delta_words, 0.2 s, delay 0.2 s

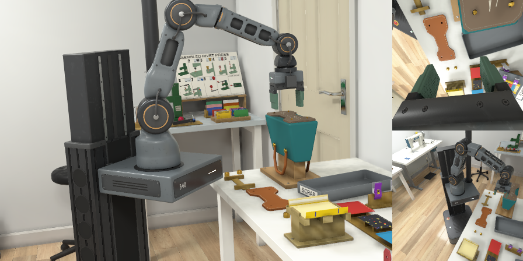R 276 254 1770, 1 100 -1, 98 -1 22, 73. Base. Camera 543, -1 18 98, 100 6 0

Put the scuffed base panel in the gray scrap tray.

R right 23 up 22 away 113 tipaway 0 B500500500
